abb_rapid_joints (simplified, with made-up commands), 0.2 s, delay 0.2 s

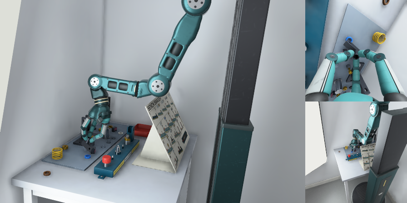R joints 0 13 80 13 -112 11, 471 41 93, 35 10 -93, 92 -21 33, 12, tips 0 -15 152, 12 7 152, -13 7 152. Torso joints 840. Base. Camera 43 1100 563, 15 -96 -25, -98 -17 8
MoveAbsJ [-0.4,13.1,80.3,13.2,-112.1,11.0], v10, fine, tool0;
g_MoveTo 12.0;
Set_thumb [0.0,-14.7,152.5];
Set_index [11.9,6.8,151.6];
Set_middle [-12.6,7.3,152.3];
Set_torso [839.8];
Set_base [0.0,0.0,0.0];

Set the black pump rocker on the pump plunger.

MoveAbsJ [2.5,6.1,91.9,-5.7,-112.5,-27.9], v400, fine, tool0;
g_MoveTo 0.0;
Set_thumb [0.0,7.3,139.5];
Set_index [-11.1,-6.2,135.6];
Set_middle [15.4,-6.8,132.3];
